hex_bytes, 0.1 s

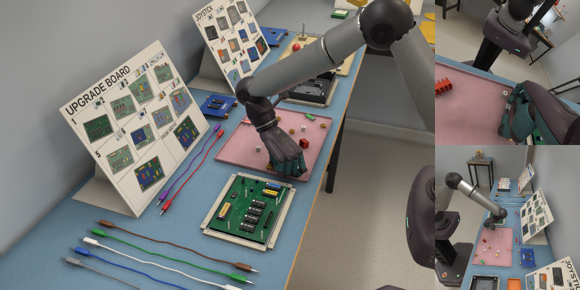R 160 693 854, 0 100 0, 70 0 -71, 15, tips 17 26 107, 17 68 108, 7 44 74, -10 40 66, -21 39 59. Base. Camera 693, -2 57 82, 100 3 0

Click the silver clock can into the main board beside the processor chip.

800800800800800800E5080083A7F88007CC7FF800800800800800800800800800800800800
